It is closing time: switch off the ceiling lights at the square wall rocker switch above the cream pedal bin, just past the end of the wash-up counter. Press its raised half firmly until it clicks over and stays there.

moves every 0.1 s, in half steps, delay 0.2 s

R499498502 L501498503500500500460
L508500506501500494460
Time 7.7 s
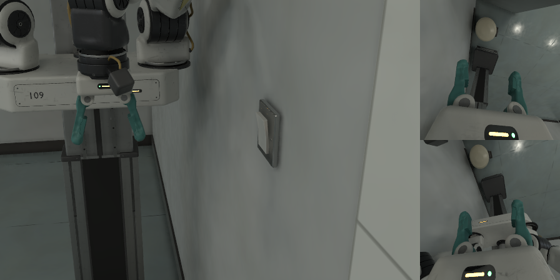C522 R440522455500600500402500481072e372490491 L467569417500600500402500481072e489507493

L521502511504500484460
R500500504 L534502516505500473500
L544502519507500465460
L550500520507500461460
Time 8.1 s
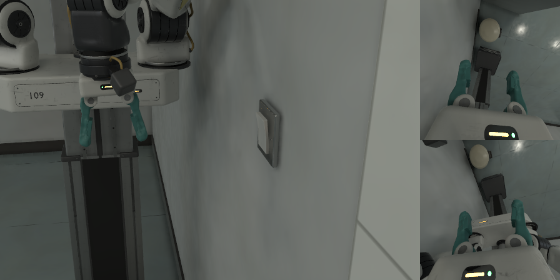C522 R440522455500600500402500481072e372490491 L469569418506600501402506481053e489507493

L553498519508500459500
L555498520508500459500
L553500519508500459500
L553498519508500459500
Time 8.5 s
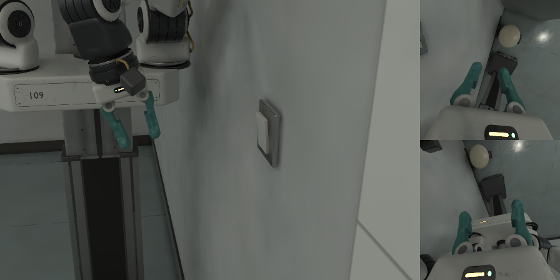C522 R440522455500600500402500481072e372490491 L479570421530595506407531482020e486506493

L553496519508500459500
L553496519508500459500
L551498518508500459500
L552498517508500459500
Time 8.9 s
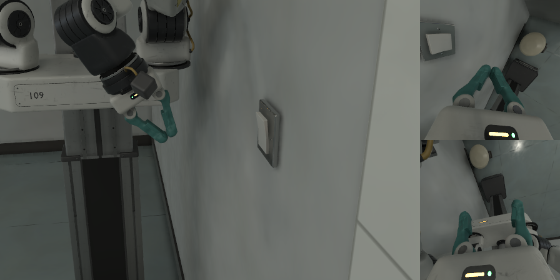C522 R440522455500600500402500481072e372490491 L489570425554583511418555484000e484506492

L552498517508500459500
L554498518509500457500
L551498518508500459500
L550498517507500461500
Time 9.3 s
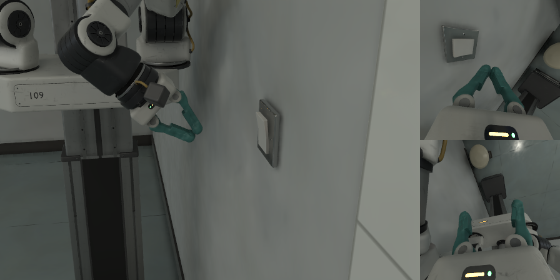C522 R440522455500600500402500481072e372490491 L499570427574565515436576488000e481507491

L544498515508500464500
L539498512506500467500
L531500510505500473500
L520500509505500482500
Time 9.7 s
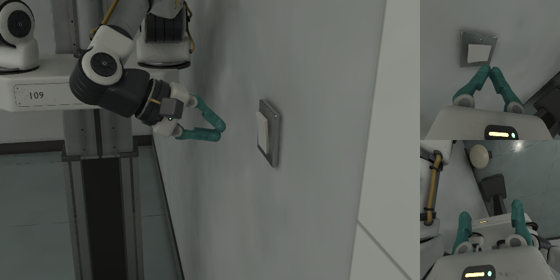C522 R440522455500600500402500481072e372490491 L508570430588544518457590492000e480510489

hold
hold
hold
hold
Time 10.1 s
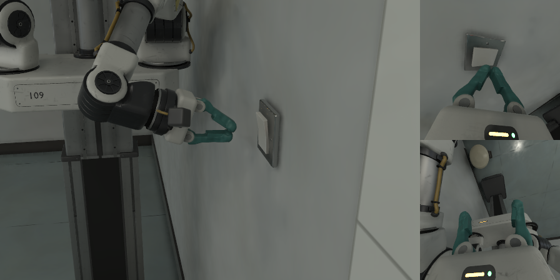C522 R440522455500600500402500481072e372490491 L512570431592534519466594495000e479512488

hold
L500500504
L502498505
L502498505
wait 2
L501498503
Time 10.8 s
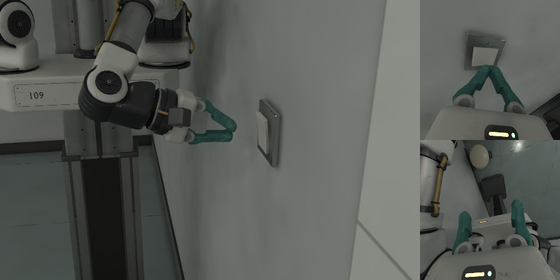C522 R440522455500600500402500481072e372490491 L512570431592534519466594495000e479512488

L514494508
L530490512
L541488513
L543492514
L537494511
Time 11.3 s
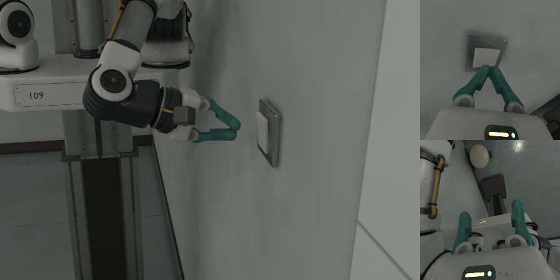C522 R440522455500600500402500481072e372490491 L514569432592534519466594495000e481511489

L529496509
L523496508
L517498507
L519498508
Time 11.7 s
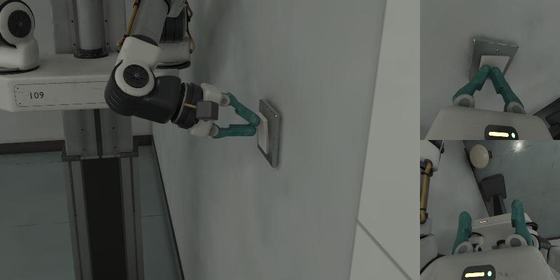C522 R440522455500600500402500481072e372490491 L522568433592534519466594495000e484509490

L511500506
hold
hold
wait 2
Le521508500
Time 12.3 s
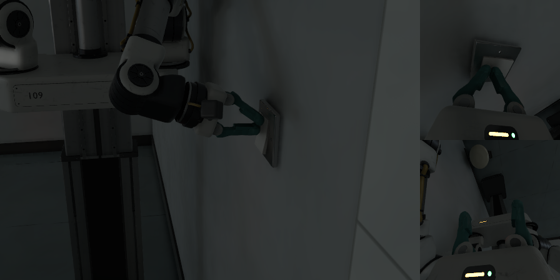C522 R439522455500600500402500481072e372490491 L523568434592534519466594495000e484508491

L492500502500500500540
L458498494498500499540
L419492486498500499540
L390482480500500500540
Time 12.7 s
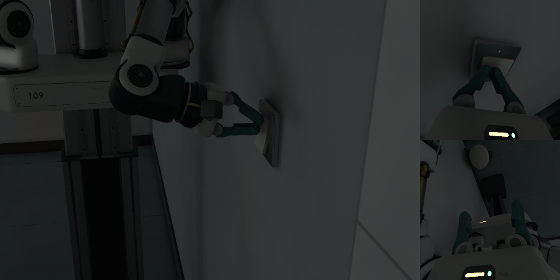C522 R440522455500600500402500481072e372490491 L522568434592534519466594495000e486509491

R495498502 L386478480500500500540
L392474481500500500532e458530482
L413476485
L436478488
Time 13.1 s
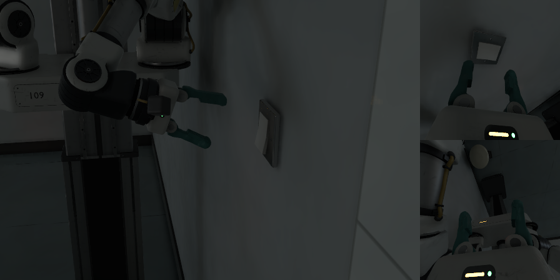C522 R440522455500600500402500481072e372490491 L503565430592534519467594494063e479512488

R503498504 L462484495
L482490500
hold
L501500503
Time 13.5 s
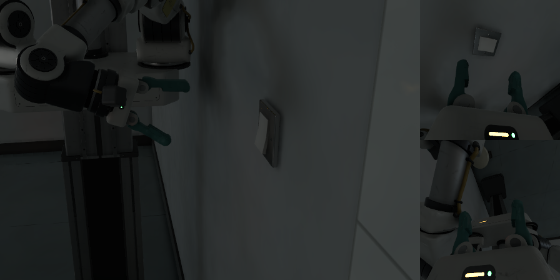C522 R440522455500600500402500481072e372490491 L491562427592534519466594494072e473516486

hold
hold
hold
hold
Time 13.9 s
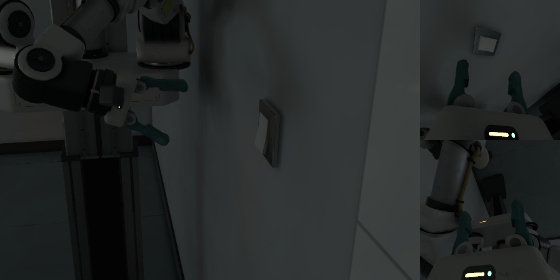C522 R440522455500600500402500481072e372490491 L491562427592534519466594494072e472516486

hold
hold
hold
hold
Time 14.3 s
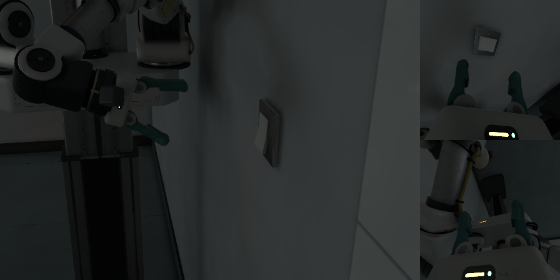C522 R440522455500600500402500481072e372490491 L491562427592534519467594494072e472516486

hold
hold
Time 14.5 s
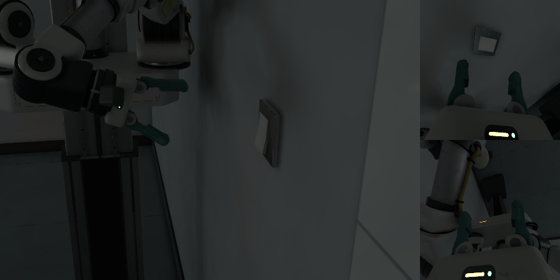C522 R440522455500600500402500481072e372490491 L491562427592534519467594494072e472516486

hold
hold
hold
hold
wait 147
done
